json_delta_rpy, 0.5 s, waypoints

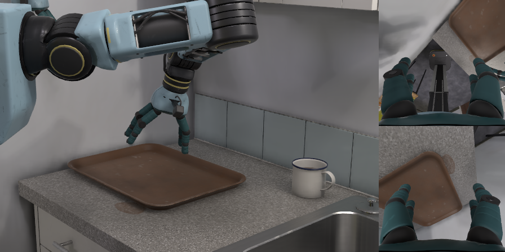R 375 -346 161, 11 31 -95, -34 91 26, 112, tips 19 -66 131, 19 66 131, -19 66 131, -19 -66 131. L 474 -31 367, 0 0 -100, 0 -100 0, 112, tips 19 66 131, 19 -66 131, -19 -66 131, -19 66 131. Camera -991 -522 568, 96 7 -26, 8 -100 1

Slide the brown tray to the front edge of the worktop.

{"right": {"position": {"x": 23.3, "y": 111.5, "z": -107.0}, "rotation": {"roll": -16.3, "pitch": 5.0, "yaw": 23.0}, "thumb": {"thumb_x": 0.0, "thumb_y": 0.1, "thumb_z": 0.0}, "index": {"index_x": 0.0, "index_y": -0.1, "index_z": 0.0}, "middle": {"middle_x": 0.0, "middle_y": -0.1, "middle_z": 0.0}, "ring": {"ring_x": 0.0, "ring_y": 0.1, "ring_z": 0.0}}, "left": {"position": {"x": 0.3, "y": 0.2, "z": 0.0}, "rotation": {"roll": -0.1, "pitch": 0.0, "yaw": 0.0}}}
